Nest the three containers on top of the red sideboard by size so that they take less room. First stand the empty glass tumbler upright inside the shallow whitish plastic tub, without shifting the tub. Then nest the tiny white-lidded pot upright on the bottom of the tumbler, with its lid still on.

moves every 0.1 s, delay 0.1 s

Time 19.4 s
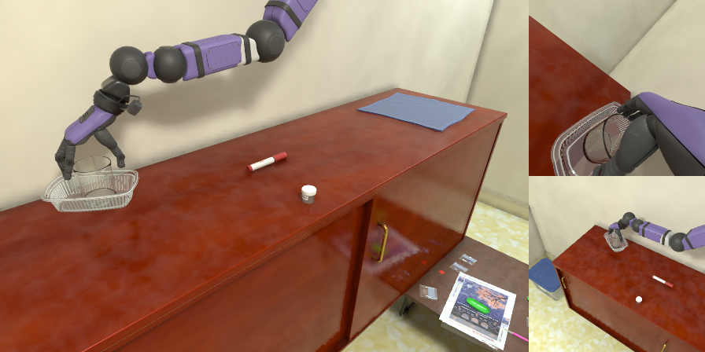C529 R407590427499600506413502451093t515492622i522601620m503603623r487603619l472598600e500536486

R512477501500499500500t500511500i499489503m501488500r500487500l500495503
R522485501499498500500
R536494502498495500500t500510500i500492502m500488500r500488500l500492503
R546498502497493501500t500510500i500489501m500488500r500488500l500491504
R554501503497491502500t500509500i500489501m500489500r500495500l500491503
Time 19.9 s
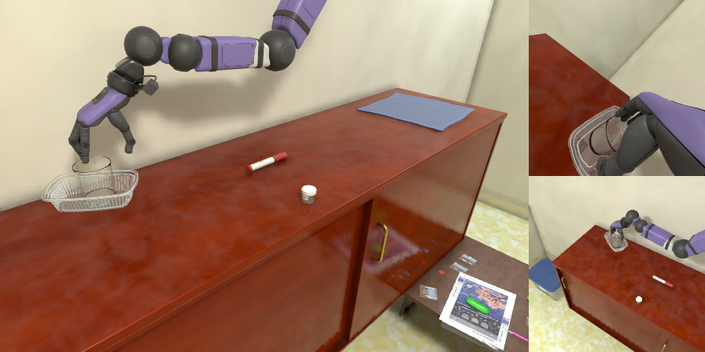C529 R420583427497600503416499446068t515505622i521588623m504587623r487586619l472590604e510544491

R557501503496489502500t500508500i500495500m500495500r500495500
R557501503495487502500t500506500i500498500m500497500r500497500l500498501
R557501503495486502500t500503500i500499500r500497500l500498500
R557501503494486502500t500500499i500498500l500498501
R558501503494485502500t500500499i500502500
